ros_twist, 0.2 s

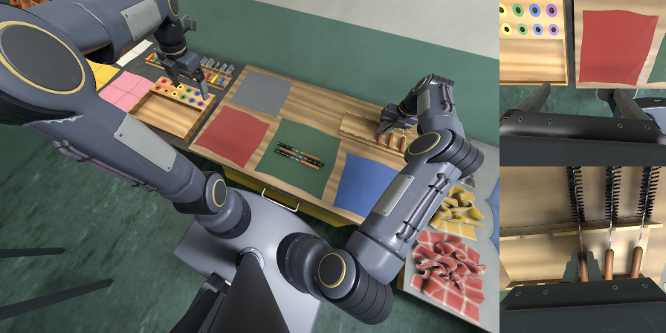R 686 -248 853, 0 0 -100, 9 -100 0, 13. L 326 427 1054, 0 0 -100, 0 -100 0, 110. Base. Head 30 66. Camera 25 30 1464, 35 20 -92, 50 -87 0

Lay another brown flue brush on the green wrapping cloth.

right_twist: {linear: {x: -0.003, y: 0.001, z: 0.041}, angular: {x: -0.03, y: 0.00, z: 0.00}}
right_gripper: {position: 0.011}
left_twist: {linear: {x: 0.000, y: 0.000, z: 0.000}, angular: {x: 0.00, y: 0.00, z: 0.00}}
left_gripper: {position: 0.110}
cmd_vel: {linear: {x: 0.000, y: 0.000}, angular: {z: 0.00}}
head: {pan: 0.00, tilt: 0.00}
